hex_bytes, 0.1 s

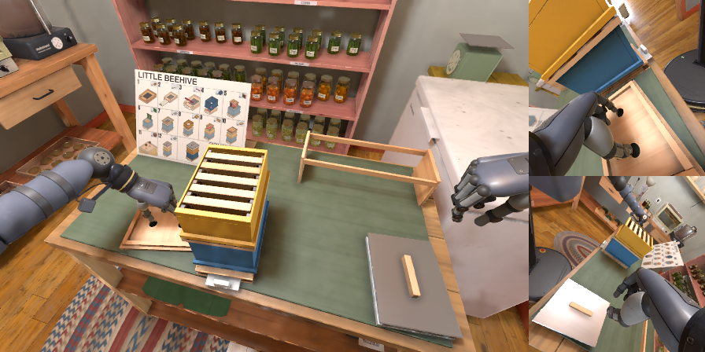R 353 348 235, 0 100 0, -98 0 20, 9, tips 15 30 125, 15 65 125, 6 43 74, -10 40 66, -21 39 60. L -277 570 385, 1 100 0, -100 1 4, 46, tips 15 -5 125, 15 -89 126, 6 -43 74, -10 -40 66, -21 -39 60. Base. Camera 1419, 0 72 69, 100 0 0

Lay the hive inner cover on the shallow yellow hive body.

800800800800800800E8380080080080080080080080080080080080080080080080680082B7F380180283D800800800800800800800800800800800800800800800800800800
